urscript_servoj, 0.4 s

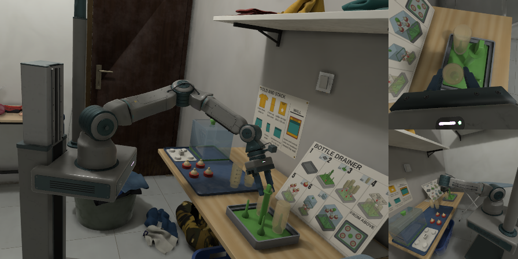R joints -44 71 -71 88 -121 -40 18, 715 -46 119, 36 -43 -83, -76 -65 1, 47. Torso joints 512. Base. Camera 421 -1071 625, 0 96 -29, 99 4 12
servoj([-0.7730, 1.2449, -1.2477, 1.5338, -2.1200, -0.7052, 0.3183])
rq_move(146)
set_torso([0.512])
set_base([0.000, 0.000, 0.0000])

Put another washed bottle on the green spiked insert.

rq_move(104)
set_base([0.000, 0.000, -0.0002])
